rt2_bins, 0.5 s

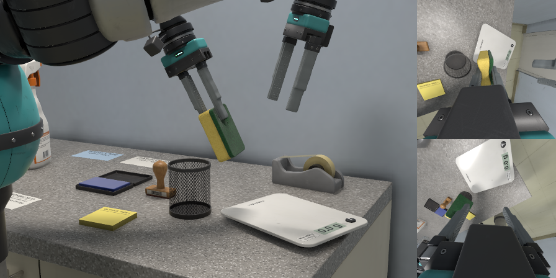R 441 -244 234, -14 25 -96, -73 -68 -7, 80. L 459 -103 190, 7 -44 -89, 8 -89 45, 22. Camera -405 -590 362, 85 49 -21, 50 -87 -1

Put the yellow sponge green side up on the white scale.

0 151 139 115 140 148 67 0 134 101 117 60 122 145 190
